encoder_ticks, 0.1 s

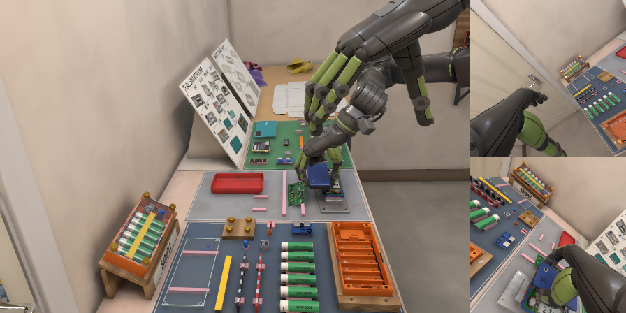R joints 72 49 -82 128 -139 85 -101, 438 -150 904, 0 0 -100, 100 0 0, 45, tips 15 17 124, 23 77 125, 7 77 125, -10 43 56, -22 42 51. L joints 126 63 -82 111 92 -97 48, 419 274 1215, 0 0 -100, -100 0 0, 96, tips 15 12 123, 21 -106 124, 4 -106 125, -13 -107 122, -28 -104 102. Torso joints 398. Base. Camera 507 700 1368, 14 -90 -42, -99 -12 -7
2867,2610,1115,3508,467,3012,895,45,15,17,124,23,77,125,7,77,125,-10,43,56,-22,42,51,3485,2762,1119,3308,3100,941,2597,96,15,12,123,21,-106,124,4,-106,125,-13,-107,122,-28,-104,102,398,0,0,2048

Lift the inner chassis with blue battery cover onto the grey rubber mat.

2885,2546,1122,3380,483,2974,843,31,19,59,109,21,54,120,6,55,118,-11,43,55,-21,42,51,3485,2762,1119,3309,3100,941,2597,96,15,12,123,21,-106,124,4,-106,125,-13,-107,122,-28,-104,102,398,0,0,2048
